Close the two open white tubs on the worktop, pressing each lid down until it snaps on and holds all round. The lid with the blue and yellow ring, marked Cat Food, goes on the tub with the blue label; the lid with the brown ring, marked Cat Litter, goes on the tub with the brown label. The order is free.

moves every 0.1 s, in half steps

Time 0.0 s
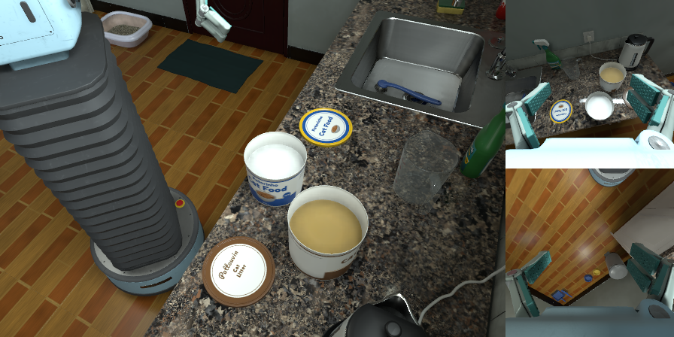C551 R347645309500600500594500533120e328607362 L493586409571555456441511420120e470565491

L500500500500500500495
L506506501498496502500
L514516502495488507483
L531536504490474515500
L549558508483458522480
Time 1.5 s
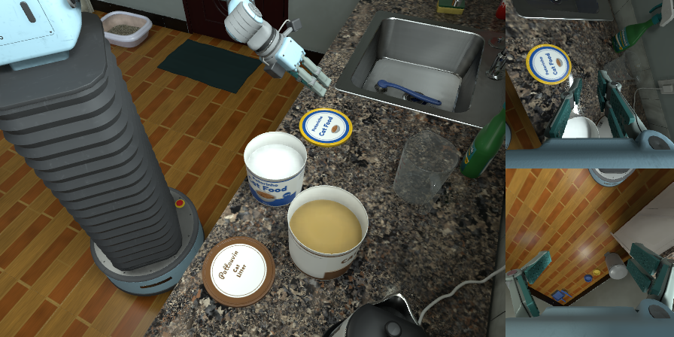C551 R347645309500600500594500533120e328607362 L530642426569572505560448439024e476602481

L541606555463432497500
L536610558465432492481
L532608558466432490500
L528608561464432486500
L519602558468438484500
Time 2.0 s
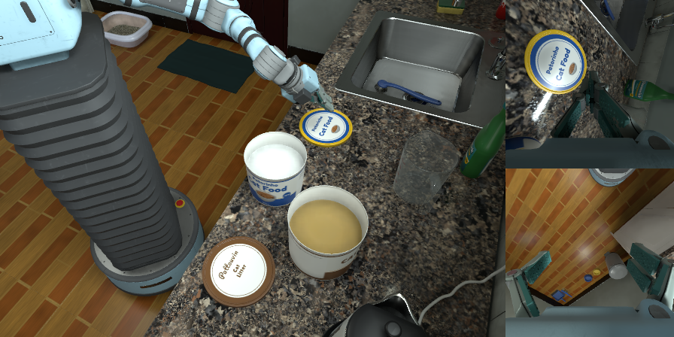C551 R347645309500600500594500533120e328607362 L540670441565573522574433502000e470621478

L513594555472444483500
L507572541480460486500
L503550526487474490500
L500526512493488495500
hold
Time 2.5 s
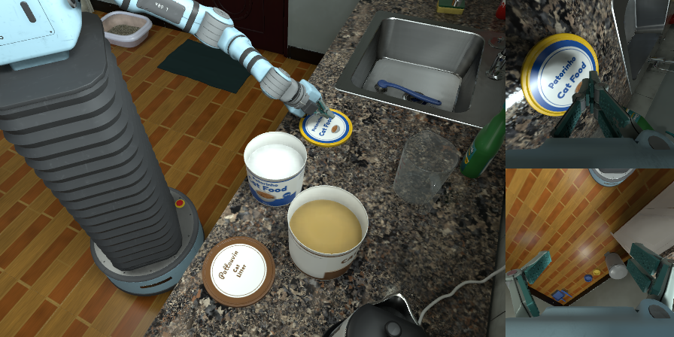C551 R347645309500600500594500533120e328607362 L542684449564571530565430530000e465630474

L498502500
hold
hold
L500504500
L500512498
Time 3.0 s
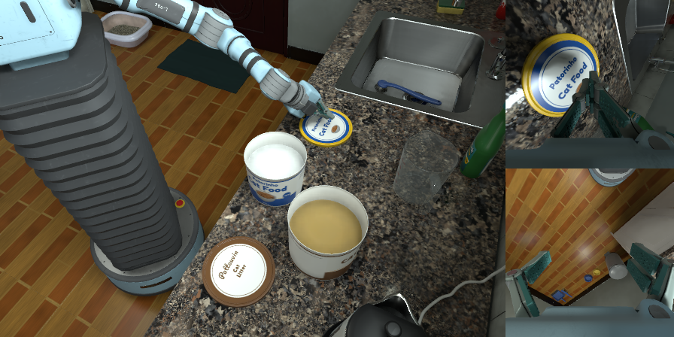C551 R347645309500600500594500533120e328607362 L542685449564571530564430530000e464631474

L498524496500500498500
L498532496
L496534497
L498526496
L494516499
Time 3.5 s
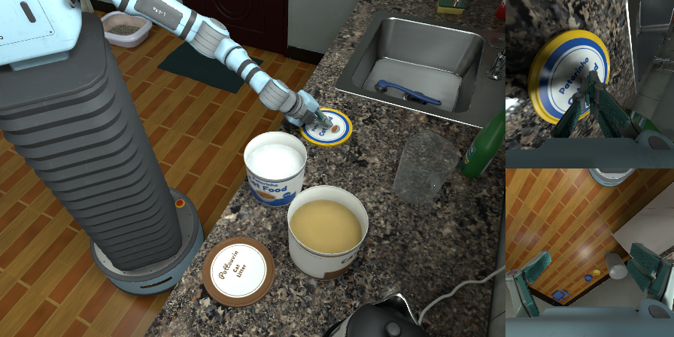C551 R347645308500600500594500533120e328607362 L541692448564570530564429530000e462635470

L485510506
L470510514500500500500
L456508522
L447508531
L442508536
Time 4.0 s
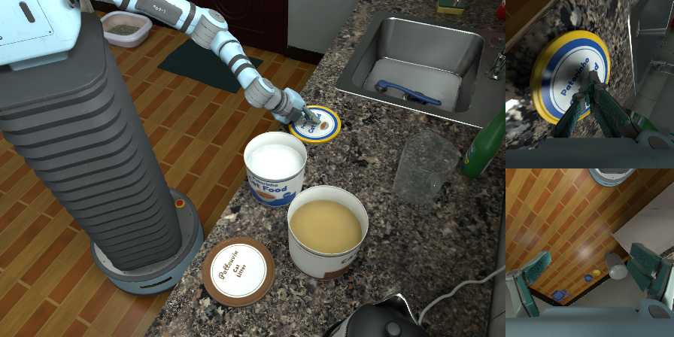C551 R347645308500600500594500533120e328607362 L531692452566569529563428529000e460634480

L440508534
L442508532
L453508526
L468506520
L481506512
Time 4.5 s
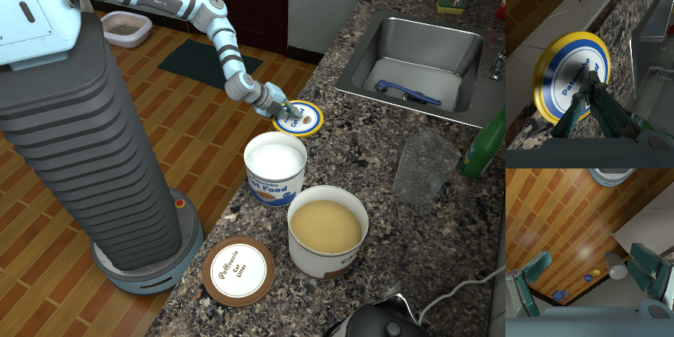C551 R347645309500600500594500533120e328607362 L519692458566569529563428529000e460629492

hold
hold
hold
L496488502
L490476503502502500510
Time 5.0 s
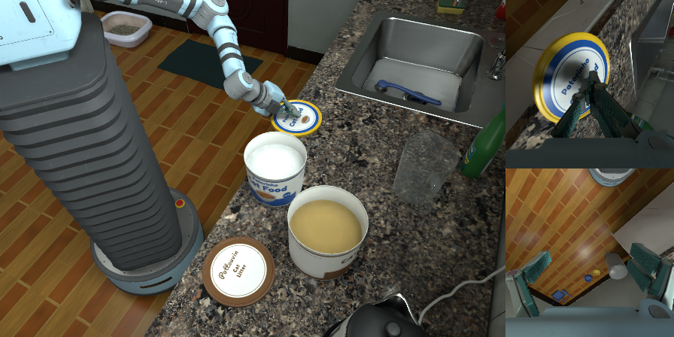C551 R347645308500600500594500533120e328607362 L518691458565570529563429529000e460628492

L484472504507518491508
L474476503512534480515
L462482503506540471500
L452488500495538462518
L446496501482524456500
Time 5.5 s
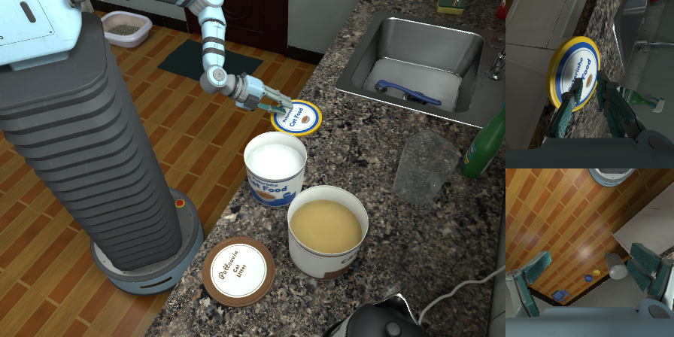C551 R347645309500600500594500533120e328607362 L509686458585552508551415512024e457624503

L442500501474512451510
L440500502477504448500
L438506502487500445507
L448526501506502449500
L463548497523504459496
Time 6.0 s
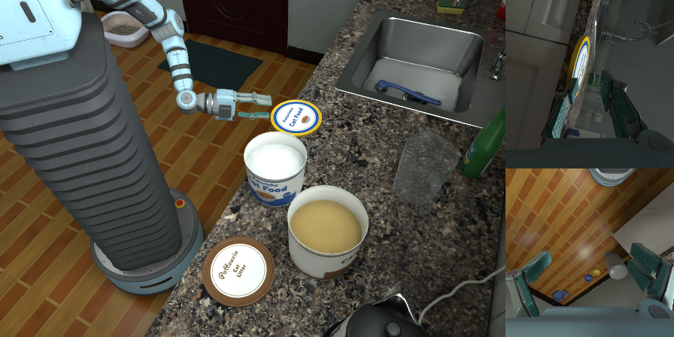C551 R347645309500600500594500533120e328607362 L497688459599515502514403521038e424646505

L489558495533506472500
L516550496532504484491
L532530500521502493500
L533512502508500501500
L520502501
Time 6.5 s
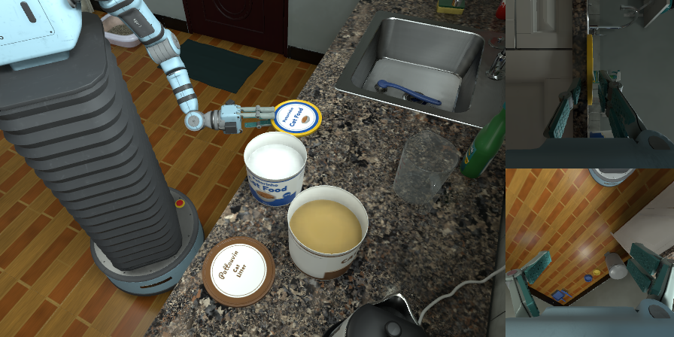C551 R347645308500600500594500533120e328607362 L501698459600498500498400500029e421654492

hold
hold
hold
L500500500500500500470
hold
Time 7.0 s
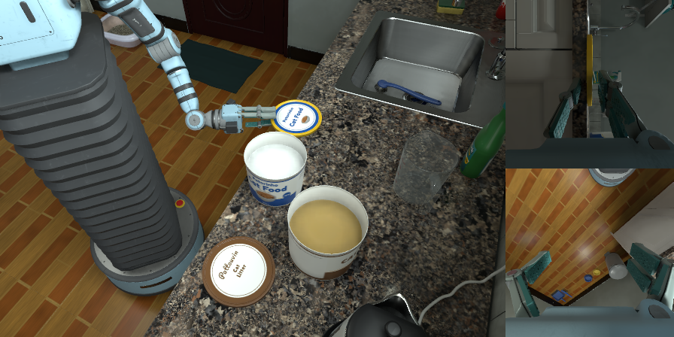C551 R347645309500600500594500533120e328607362 L501698459600499500499400500029e422654492

hold
hold
hold
hold
L500498500
L500486500
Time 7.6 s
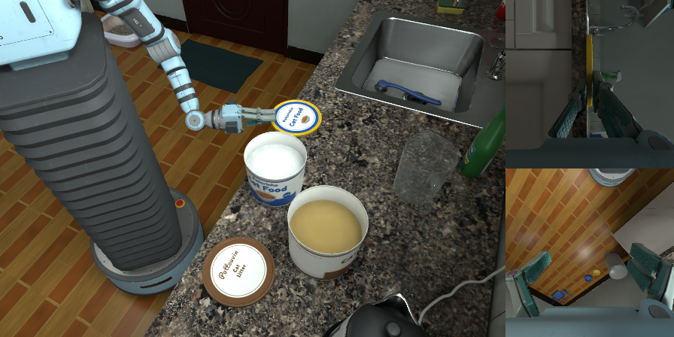C551 R347645309500600500594500533120e328607362 L501698459600499500499400500008e422654492

L500468500
L497438494498498500500
L494412487500494500500
L493398479499494496500
L493392473497498492500
